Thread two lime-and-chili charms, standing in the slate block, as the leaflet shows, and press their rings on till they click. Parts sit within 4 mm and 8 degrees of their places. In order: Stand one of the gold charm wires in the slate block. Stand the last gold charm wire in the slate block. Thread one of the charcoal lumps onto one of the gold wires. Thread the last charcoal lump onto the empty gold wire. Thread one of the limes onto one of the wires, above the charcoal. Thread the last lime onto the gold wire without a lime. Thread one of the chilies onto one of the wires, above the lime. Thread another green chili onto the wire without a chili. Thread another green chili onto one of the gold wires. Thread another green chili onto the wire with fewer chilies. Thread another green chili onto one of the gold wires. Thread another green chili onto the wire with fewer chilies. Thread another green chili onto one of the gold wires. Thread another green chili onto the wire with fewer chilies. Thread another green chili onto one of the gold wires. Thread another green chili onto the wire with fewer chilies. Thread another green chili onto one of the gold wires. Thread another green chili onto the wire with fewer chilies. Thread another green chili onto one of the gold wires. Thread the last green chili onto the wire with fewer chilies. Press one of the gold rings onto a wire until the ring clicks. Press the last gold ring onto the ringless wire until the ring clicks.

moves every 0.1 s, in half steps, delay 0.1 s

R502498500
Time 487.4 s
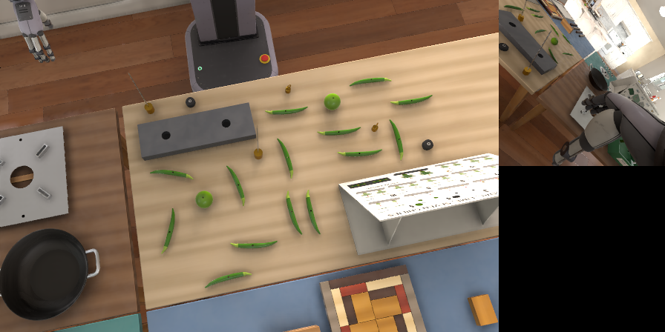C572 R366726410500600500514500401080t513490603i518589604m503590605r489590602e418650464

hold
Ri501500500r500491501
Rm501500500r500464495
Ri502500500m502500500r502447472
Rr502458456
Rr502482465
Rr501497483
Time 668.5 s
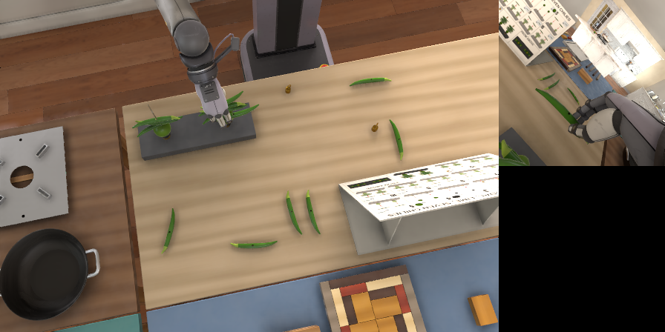C572 R468722354509600497527495404006t512530605i519549605m506549606r491536547e437688448

R355466512500494502500
R356468518500494502500
R359472523
R364476528500496500500
R384480528
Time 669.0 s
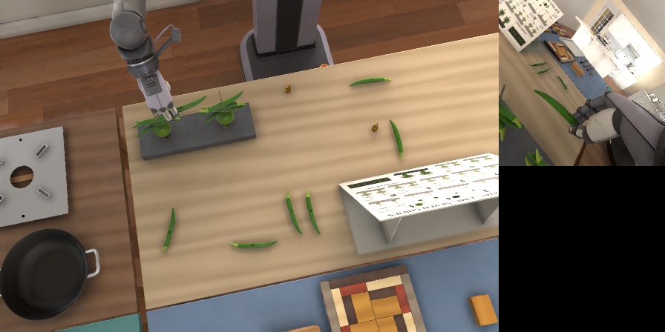C572 R442717357508600497530495405006t512530604i519549605m506549606r491536547e435691451

R409484525
R444490517
R472494509
hold
hold
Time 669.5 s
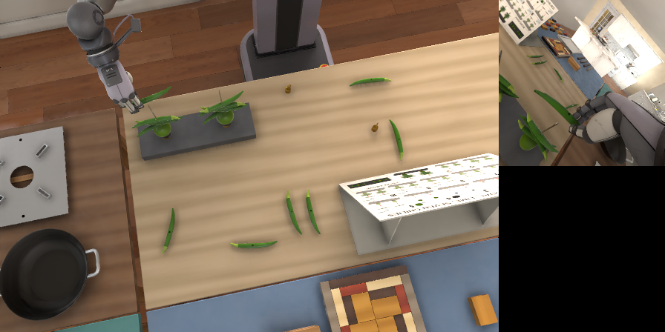C572 R428715360509600497531495405006t512530604i519549605m506549606r491536547e435691451

hold
hold
Rt501515495m499491496
hold
hold
hold
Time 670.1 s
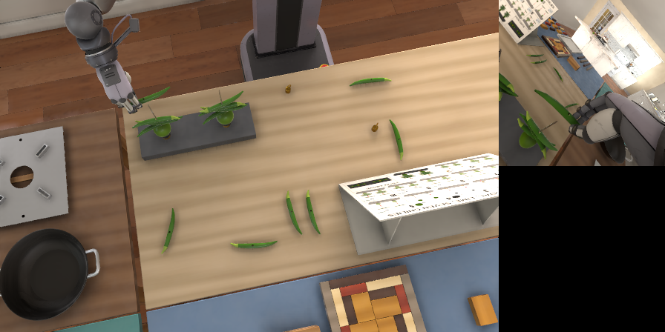C572 R427715360509600498531495405006t512529605i519549605m505548606r491536547e435691451

hold
R504498501
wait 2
R504504503500494502500
R504510503500490502500
R501514504500488500500
R501516504500488500500
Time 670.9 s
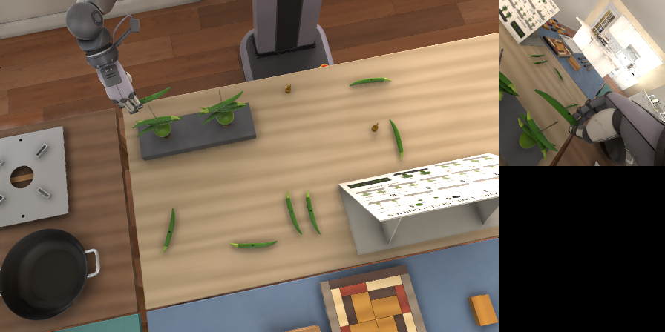C572 R428716360508600498534495406006t512529605i519549605m505548606r491536547e435691451

R502516502
R502516502
R502516502
R502516502
R502522500
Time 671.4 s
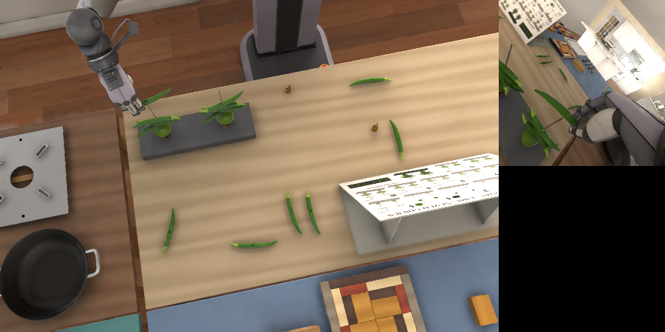C572 R428719360508600498538495408006t512529605i519549605m505548606r491536547e434692451

R502532500e493522503
R504550501
R502568502
R502578502
R502580502
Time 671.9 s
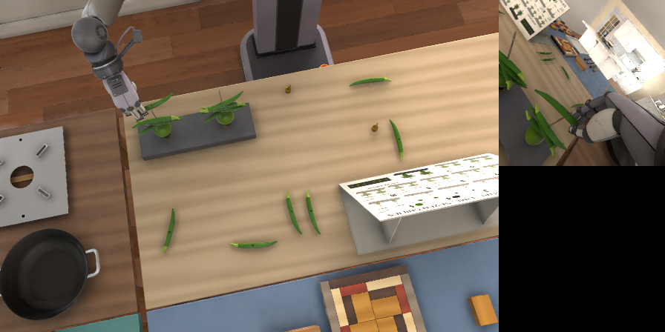C572 R428730360508600498538495408006t512529605i519549605m505548606r491536547e433697452

R502568502
R502550502
R502530500
hold
hold
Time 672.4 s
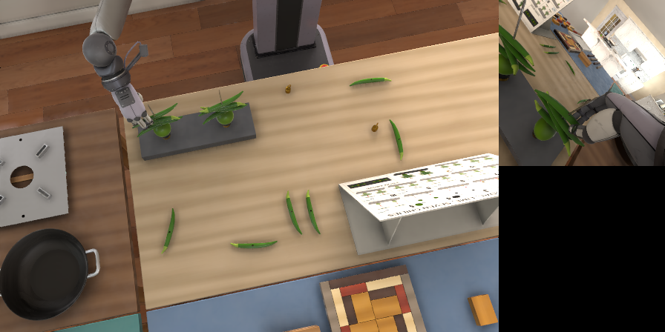C572 R428740360508600498538495408006t512529605i519549605m505548606r491536547e432700453

hold
hold
R502496502t501512496i500495498m500494497
R502494502t500504499i500498499m500498499
Rt500499500i500501500m500501500
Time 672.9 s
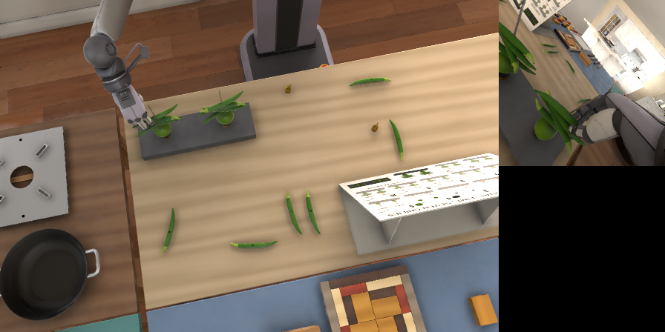C572 R427740360508600498538495408007t512529605i520549605m506549606r491536547e432700453

Rt500498500i499502500m500502500
Rt500497500i500503500m500503500
Rt500496500i500504500m500504500
Ri500504500m500505499r500499504
Rr500498505
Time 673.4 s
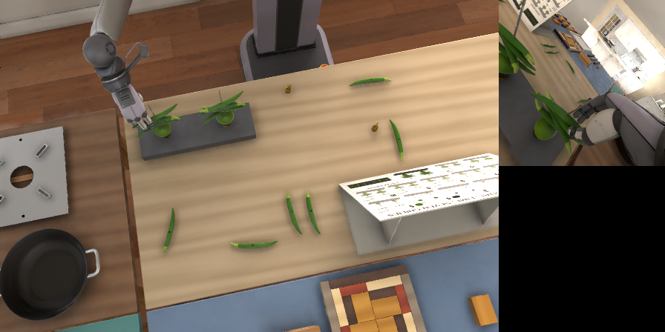C572 R427740360508600498538495408017t512524605i520554605m506554606r491536547e432700453

Rr500498506
R504498501r500499505
R504494501t500496499i500504500m500503500
R504476501t500492499i501508500m500507500
R508452502t500493500r500500501
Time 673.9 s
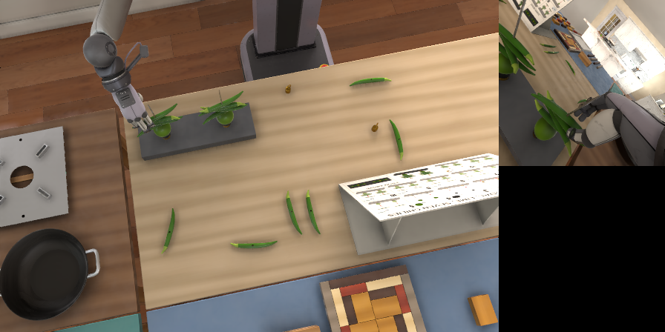C572 R428739360508600498538495408026t512520604i520559605m506559605r491534555e432700453

R529430506i500504500
R556416513
R589412522
R611416528
R626424531
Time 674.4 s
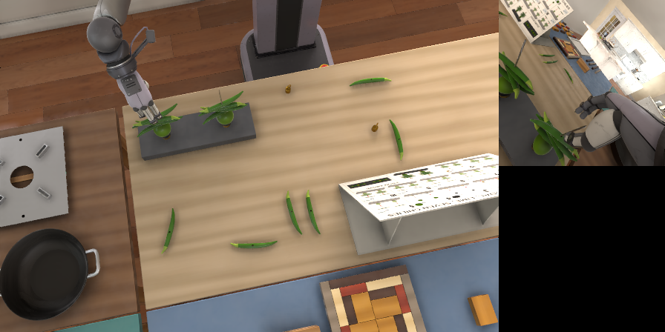C572 R439724363508600498538495408034t512516605i520563605m506563605r491534555e431697456

R636434533500502500500
R642446534500504500500
R646460537
R650476536500506500500
R650490536500506498500
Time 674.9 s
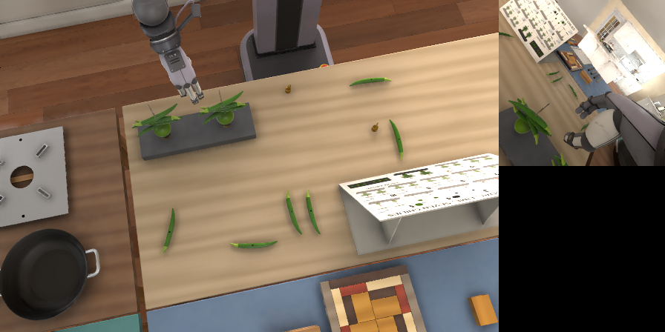C572 R466714369507600498536495407034t512516605i520563605m506563605r491534555e430695458

R652506536500506498500e511480484
R650522536500506498500
R648536537500506498500
R646544537500508498500
R641552540498508498500
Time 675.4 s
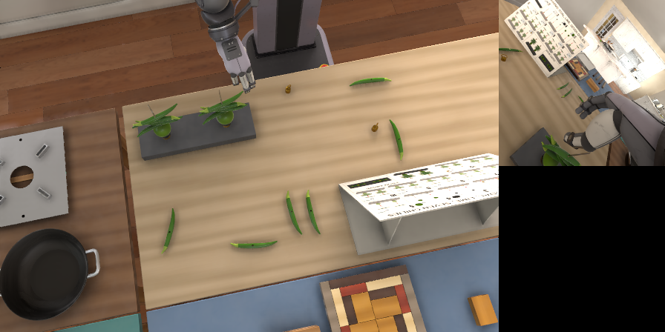C572 R495718376508600498531495405034t512516605i520563605m506563605r491534555e434689454

R639558542498508500500
R636562543500508500500e552456445
R636566543500508498500
R634568545500508498500
R634570545
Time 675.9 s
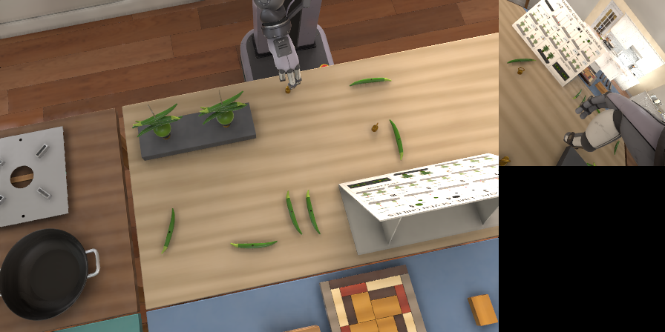C572 R521730384507600497526495403034t512516605i520563605m506563605r491534555e445680443

R631572547500506498500
R631574548500506498500e617478423
R629576550500508498500e627490423
R627576550e634502429
R627578550498506498500e642514434
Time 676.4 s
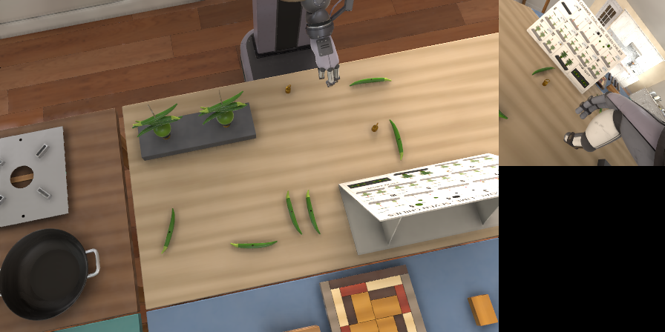C572 R549747394507600497521495402034t512516605i520563605m506563605r491534555e468675428

R625580549498506500500e646530441
R621584549e644540451
R611584545
R591580536500502498500
R566568527
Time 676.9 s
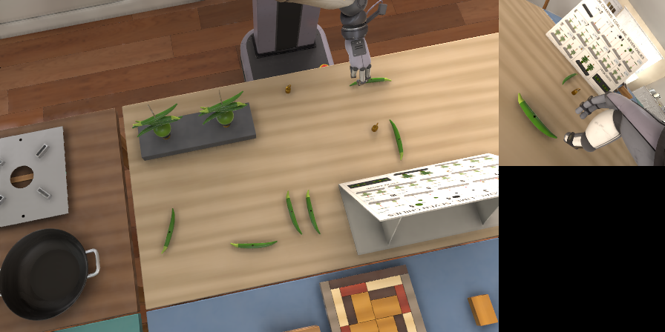C572 R569761402507600496519495402034t512516605i520563605m506563605r491534555e496682419

R539546518
R518524510
hold
hold
hold
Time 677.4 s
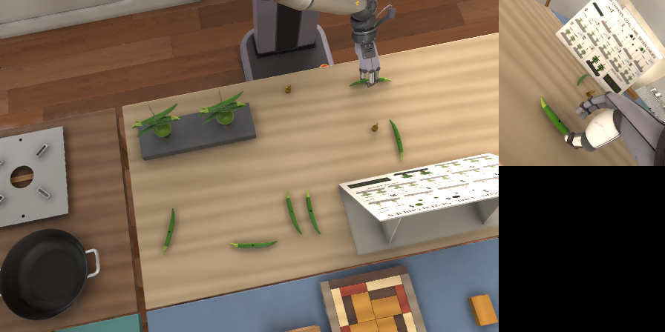C572 R574767404508600496518495402034t512516605i520563605m506563605r491534555e502686418

hold
hold
hold
hold
R498500500
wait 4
R500510500t501507500i500496500m500495500
R498520500
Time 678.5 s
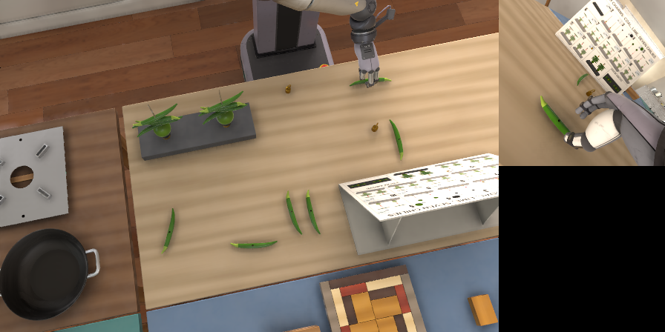C572 R574768404508600496518495402032t512517605i520562605m506562605r491534555e502686417

R498534500t500506500i500496500m500495500
R498540500t500505500i500496500m500495500
R500538500t500504500i500496500m500495500
R500530502t500504500i500496500m500495500
R500518502t500505500i500496500m500495500
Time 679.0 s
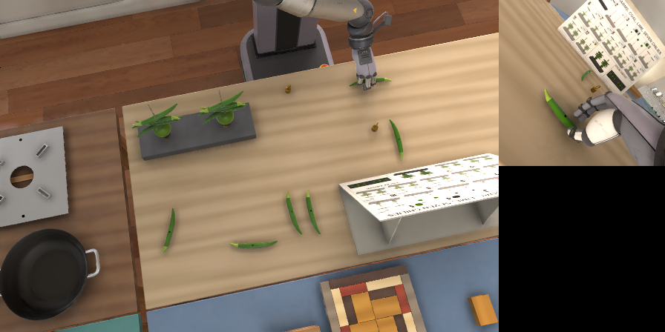C572 R573775403508600496518495402016t513526605i520555605m506553605r491534555e504690416

Rt500505500i500496500m500495500
Rt500505500i500496500m500495500
Rt500506500i500496500m500495500
Rt500501499i500495500m500500499
Rt500506498i500499499m499497498
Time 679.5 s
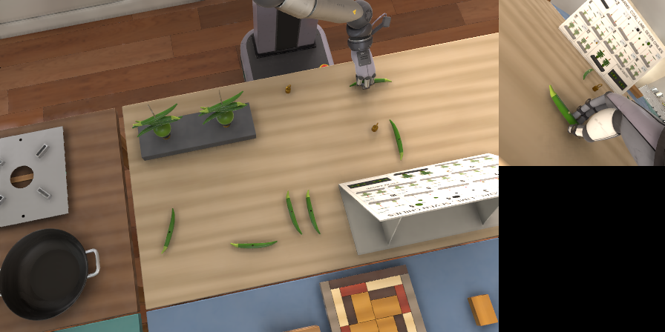C572 R573775404508600496518495402008t513529606i520550606m506549606r491534555e504691416

Rt501512496i499497498m499495497r500501498
Rt501517494i499495498m499492497r500500497
Ri499494498
Rr500500498
R500498500r500500498
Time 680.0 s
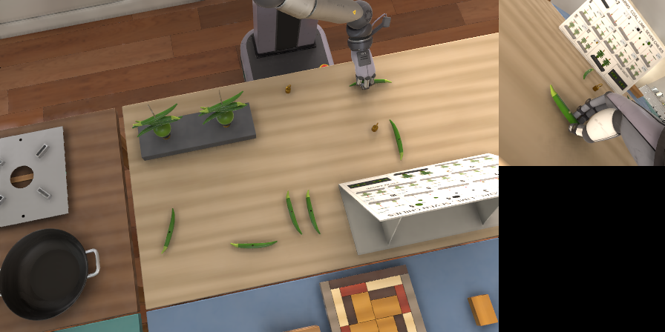C572 R573776404508600496518495402006t513531605i520550605m505548605r491534552e504691416

R491482496r500500498
R477464491
R451440482r500501498
R426426473e407448516
R405420463498502500500e383448524
